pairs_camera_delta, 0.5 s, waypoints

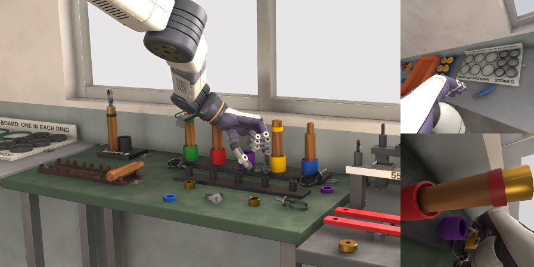R 134 63 1471, 42 88 -22, 77 -23 59, 29, tips 15 16 125, 15 77 125, 6 43 74, -10 40 66, -21 39 60. L -616 -225 1448, 3 98 22, 23 20 -95, 96, tips 15 12 123, 21 -106 124, 4 -106 125, -13 -107 122, -28 -104 102. Base. Camera 1220, -3 -98 -22

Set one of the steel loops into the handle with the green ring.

R: position x=+1 y=+10 z=+2 rotation rx=+0.6 ry=+0.0 rz=-0.1 grip=+1 thumb thumb_x=+0 thumb_y=+0 thumb_z=+0 index index_x=+0 index_y=+0 index_z=+0 middle middle_x=+0 middle_y=+0 middle_z=+1 ring ring_x=+0 ring_y=+0 ring_z=-1 little little_x=+0 little_y=+0 little_z=+1 | L: position x=+0 y=+0 z=+0 | base forward=+0 left=+0 turn_left=+0.0
